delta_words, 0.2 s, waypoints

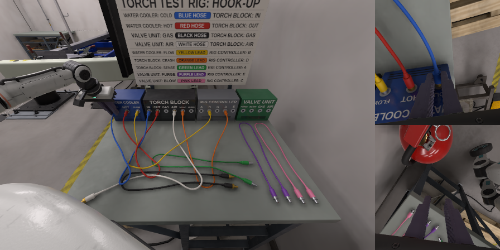R 427 302 -3, -10 98 18, -86 0 -50, 27. L -375 404 573, 0 92 39, -100 0 0, 14. Base. Head 28 41. Camera 484, 0 65 76, 100 0 0

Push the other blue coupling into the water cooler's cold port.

R away 2 tipaway 0 L down 3 away 13 tipaway 1 close 14 B500500500
